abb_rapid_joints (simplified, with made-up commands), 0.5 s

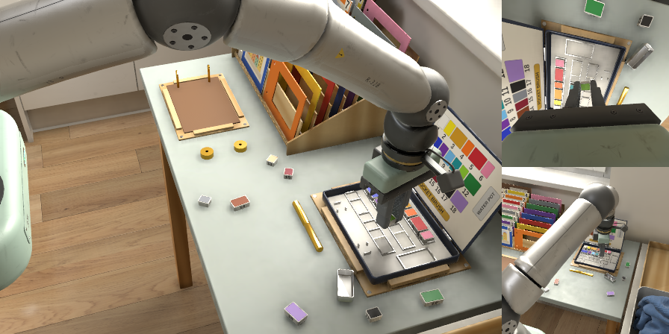R joints 27 62 29 75 -33 52 -96, 661 -111 56, -1 0 -100, -96 -28 1, 18. Torso joints 541. Base. Camera 265 -644 726, 23 71 -67, 95 -30 0
MoveAbsJ [26.8,62.1,29.0,74.8,-33.2,51.8,-96.4], v10, fine, tool0;
g_MoveTo 18.4;
Set_torso [540.6];
Set_base [0.0,0.0,0.0];

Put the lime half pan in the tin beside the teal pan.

MoveAbsJ [22.9,65.2,25.5,68.5,-29.8,52.3,-83.1], v60, fine, tool0;
g_MoveTo 16.5;
Set_base [-0.2,0.0,0.0];
